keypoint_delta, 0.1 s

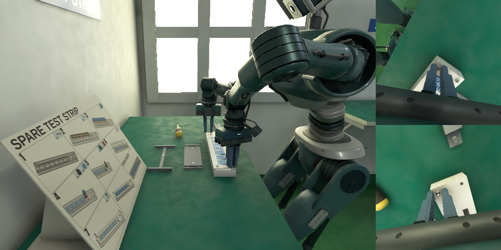R 93 358 1075, 1 100 0, 99 -1 -16, 15. L 143 356 729, 0 100 0, -92 0 -40, 9. Base. Camera 402, 0 30 96, 100 0 0

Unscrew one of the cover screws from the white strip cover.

R500500500 L500501500508499504493499497 B500500500
